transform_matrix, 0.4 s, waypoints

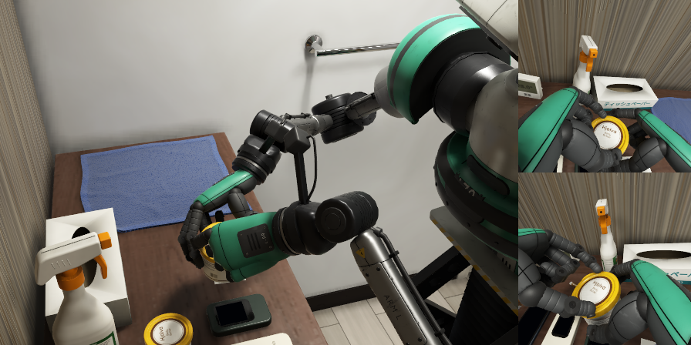R 472 -82 123, 10 69 -72, 99 -11 4, 55, tips 15 9 124, 23 79 125, 6 79 125, -10 42 56, -22 42 51. L 471 -72 171, 5 -75 -66, -99 -13 7, 34, tips 15 -13 125, 15 -79 125, 7 -45 63, -10 -42 56, -22 -42 51. Camera 585 477 658, -24 -79 -56, -96 28 1
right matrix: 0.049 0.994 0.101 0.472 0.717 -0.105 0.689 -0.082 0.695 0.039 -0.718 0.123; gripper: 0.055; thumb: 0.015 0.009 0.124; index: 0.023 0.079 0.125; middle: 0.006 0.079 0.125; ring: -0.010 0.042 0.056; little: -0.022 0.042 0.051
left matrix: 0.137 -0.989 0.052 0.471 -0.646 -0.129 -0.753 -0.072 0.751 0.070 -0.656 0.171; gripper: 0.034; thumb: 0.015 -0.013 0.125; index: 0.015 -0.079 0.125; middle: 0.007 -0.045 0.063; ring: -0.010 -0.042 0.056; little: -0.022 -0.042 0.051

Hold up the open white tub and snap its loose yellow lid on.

right matrix: 0.049 0.994 0.101 0.472 0.717 -0.105 0.689 -0.083 0.695 0.039 -0.718 0.123; gripper: 0.040; thumb: 0.017 0.033 0.121; index: 0.022 0.067 0.124; middle: 0.006 0.067 0.123; ring: -0.011 0.042 0.056; little: -0.022 0.042 0.050
left matrix: 0.128 -0.990 0.062 0.470 -0.741 -0.138 -0.657 -0.080 0.659 0.038 -0.751 0.167; gripper: 0.019; thumb: 0.016 -0.034 0.121; index: 0.017 -0.059 0.121; middle: 0.007 -0.045 0.062
